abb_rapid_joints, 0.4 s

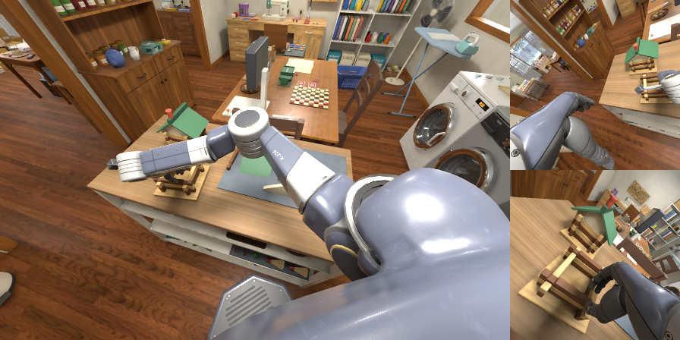R joints -10 85 -102 57 54 -87 107, 587 45 118, 3 -2 -100, 83 -56 4, 23, tips 15 28 124, 24 65 126, 6 66 125, -10 40 64, -21 39 59. L joints 61 95 -41 97 79 -107 30, 465 308 427, 0 0 -100, -100 0 0, 96, tips 15 12 123, 21 -106 124, 4 -106 125, -13 -107 122, -28 -104 102. Torso joints 631. Base. Head -28 51. Camera 101 -33 646, 55 -30 -78, -47 -88 0
T_ROB_R: MoveAbsJ [-9.8,85.2,-102.3,56.8,54.1,-86.8,106.6], vmax, fine, tool0;
T_ROB_R: g_MoveTo 22.5;
T_ROB_R: Set_thumb [15.2,27.8,124.4];
T_ROB_R: Set_index [23.9,65.2,125.5];
T_ROB_R: Set_middle [6.1,65.5,125.4];
T_ROB_R: Set_ring [-9.7,39.9,64.2];
T_ROB_R: Set_little [-21.2,39.4,58.7];
T_ROB_L: MoveAbsJ [61.2,94.6,-41.4,97.2,78.6,-106.9,30.0], vmax, fine, tool0;
T_ROB_L: g_MoveTo 96.0;
T_ROB_L: Set_thumb [15.1,12.0,123.1];
T_ROB_L: Set_index [21.1,-105.7,124.2];
T_ROB_L: Set_middle [4.0,-106.2,125.3];
T_ROB_L: Set_ring [-12.5,-106.9,121.5];
T_ROB_L: Set_little [-28.1,-104.4,102.2];
Set_torso [630.6];
Set_base [0.0,0.0,0.0];
Set_head [-28.2,51.3];

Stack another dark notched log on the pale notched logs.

T_ROB_R: MoveAbsJ [7.0,88.2,-102.4,79.9,55.9,-92.2,111.4], vmax, fine, tool0;
T_ROB_R: g_MoveTo 22.7;
T_ROB_R: Set_thumb [14.4,28.2,124.4];
T_ROB_R: Set_index [23.9,65.1,125.5];
T_ROB_R: Set_ring [-9.7,40.3,65.8];
T_ROB_R: Set_little [-21.3,39.3,59.7];
T_ROB_L: MoveAbsJ [61.3,94.5,-41.4,97.3,78.5,-106.9,29.9], vmax, fine, tool0;
Set_base [-0.1,0.1,0.0];
Set_head [-28.1,51.2];
